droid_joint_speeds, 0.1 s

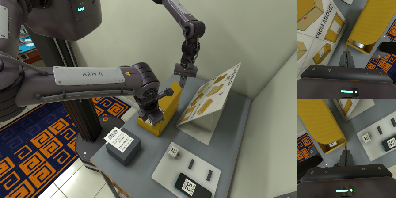R joints 71 53 -95 101 -56 -15 -96, 490 -197 165, 17 19 -97, 75 -66 0, 2. L joints 77 24 -99 68 -60 4 -131, 575 67 165, 3 -26 -97, -100 -9 -1, 2. Torso joints 938. Base. Camera 541 -556 682, -16 67 -72, 96 28 5

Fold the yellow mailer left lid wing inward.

[-0.10, -0.04, 0.08, 0.14, -0.05, -0.33, 0.78, 1.00, -0.13, 0.16, 0.18, 0.36, 0.04, -0.42, 0.80, 1.00, 0.000, 0.000, 0.000, 0.00]
